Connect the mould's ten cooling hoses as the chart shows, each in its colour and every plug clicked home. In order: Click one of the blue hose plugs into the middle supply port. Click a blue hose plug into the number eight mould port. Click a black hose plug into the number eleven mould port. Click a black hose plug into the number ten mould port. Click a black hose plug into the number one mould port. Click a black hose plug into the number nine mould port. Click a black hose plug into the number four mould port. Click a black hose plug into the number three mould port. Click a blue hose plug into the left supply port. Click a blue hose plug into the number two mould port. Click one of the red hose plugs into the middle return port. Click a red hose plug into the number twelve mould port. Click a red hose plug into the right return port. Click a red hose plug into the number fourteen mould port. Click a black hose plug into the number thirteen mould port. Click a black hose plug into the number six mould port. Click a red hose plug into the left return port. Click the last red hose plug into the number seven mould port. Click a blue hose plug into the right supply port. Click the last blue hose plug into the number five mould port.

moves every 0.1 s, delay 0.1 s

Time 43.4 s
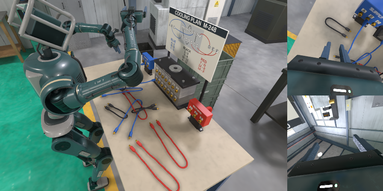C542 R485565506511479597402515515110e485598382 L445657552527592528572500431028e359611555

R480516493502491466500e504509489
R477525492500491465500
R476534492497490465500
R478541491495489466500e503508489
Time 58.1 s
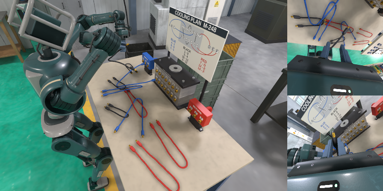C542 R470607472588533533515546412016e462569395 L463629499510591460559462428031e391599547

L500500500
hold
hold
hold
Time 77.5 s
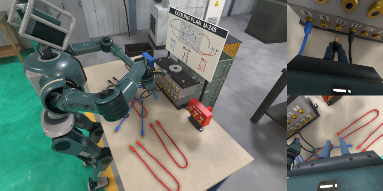C542 R515652410537593504511500401028e473594337 L519695485552582525544500410016e434623510

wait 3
L500500500
L503500501
L506500503
L509499504
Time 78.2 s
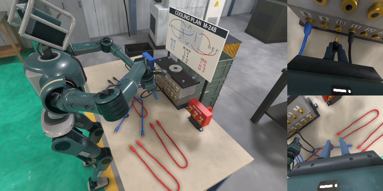C542 R515652410537593504511500401028e473594337 L520696486552582525544500410016e434623510

L510499505
L511499505
L510499505
L509499504
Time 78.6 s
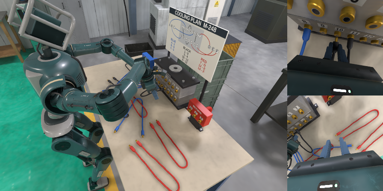C542 R515652410537593504511500401028e473594337 L524695488552582525544500410016e435625508

L508500504
L509500504
L510500505500500500500
L509500504
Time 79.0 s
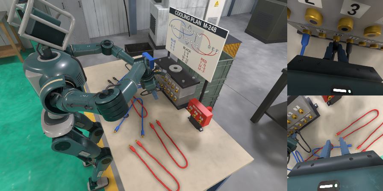C542 R514652410537593504511500401028e473594337 L527695489551582525544500410016e436626506

L509500505
L508501504
hold
hold
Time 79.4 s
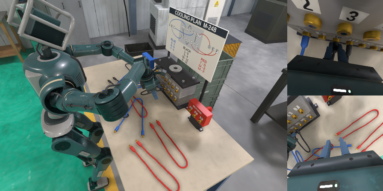C542 R514652410537593504511500401028e473594337 L528695490551583525544500410016e436627505

hold
L502500501
L498500499
hold
L498500499
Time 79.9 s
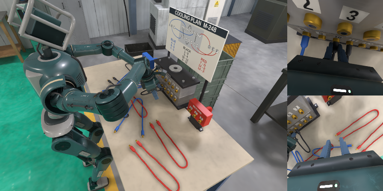C542 R515652410537593504511500401028e473595337 L528695490551582525544500410016e436627505

hold
hold
L500500500500500500500
hold
hold
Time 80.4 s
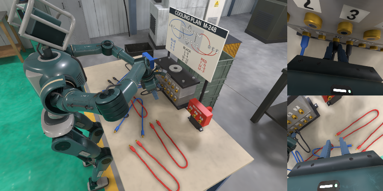C542 R515652410537593504511500401028e473594337 L528695490552582525544500410016e436627505

hold
L499500500500500500515
L499500500500500500512
hold
hold
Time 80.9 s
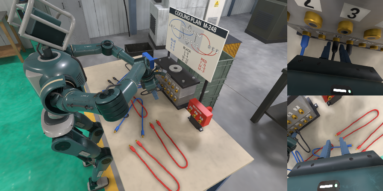C542 R515652410537593504511500401028e473594337 L528695490552582525544500410028e436627506

hold
L498498499
L495495498
L491490496
L488485495
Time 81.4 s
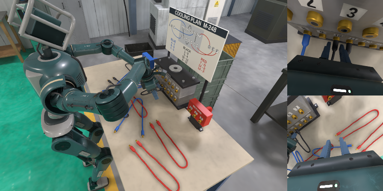C542 R515652410537593504511500401028e473594337 L527694489552582525544500410028e435626507

L483480492
L477476490
L472473487
L468471486
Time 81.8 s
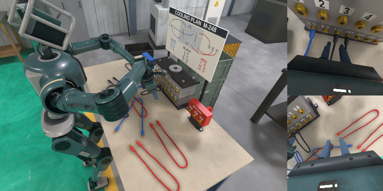C542 R515652410537593504511500401028e473594337 L517683484552582525544500410028e432616513

L469473486500500501500
L473476487
L480483490
L487489494e496489502
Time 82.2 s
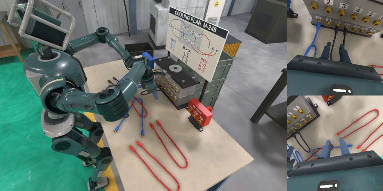C542 R515652410537593504511500401028e473595337 L506673479552582525544500410028e429609517

L493495497e498492500
hold
hold
hold
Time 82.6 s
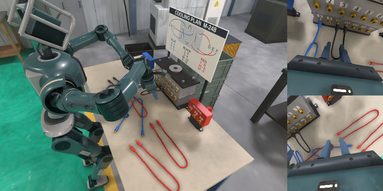C542 R515652410537593504511500401028e473594337 L504671478552582525544500410028e428606517

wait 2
B501503500
B502508500
B504516500
B505522500
